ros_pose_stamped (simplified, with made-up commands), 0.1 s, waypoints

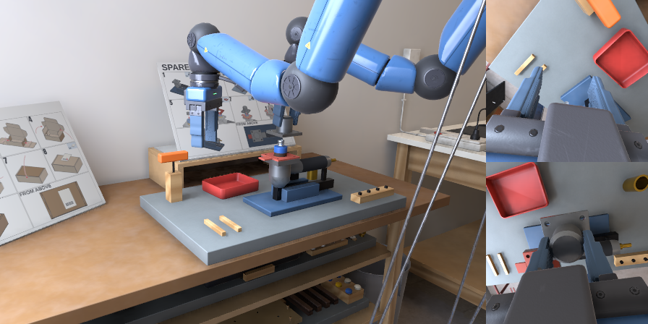R 526 20 232, 19 0 -98, -1 -100 0, 43. L 538 258 205, 0 0 -100, 57 -82 0, 63. Base. Camera -310 746 419, 79 -56 -27, -57 -82 2
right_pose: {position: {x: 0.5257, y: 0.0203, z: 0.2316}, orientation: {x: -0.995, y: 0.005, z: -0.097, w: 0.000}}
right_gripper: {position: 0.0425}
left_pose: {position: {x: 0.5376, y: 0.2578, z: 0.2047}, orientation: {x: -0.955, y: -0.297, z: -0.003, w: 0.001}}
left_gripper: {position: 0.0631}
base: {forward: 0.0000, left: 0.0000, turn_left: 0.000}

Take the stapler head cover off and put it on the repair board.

right_pose: {position: {x: 0.5646, y: -0.0196, z: 0.1906}, orientation: {x: -0.995, y: 0.013, z: -0.097, w: -0.004}}
right_gripper: {position: 0.0326}
left_pose: {position: {x: 0.5195, y: 0.2303, z: 0.2027}, orientation: {x: -0.915, y: -0.404, z: 0.001, w: 0.000}}
left_gripper: {position: 0.0531}
base: {forward: 0.0000, left: -0.0001, turn_left: 0.000}
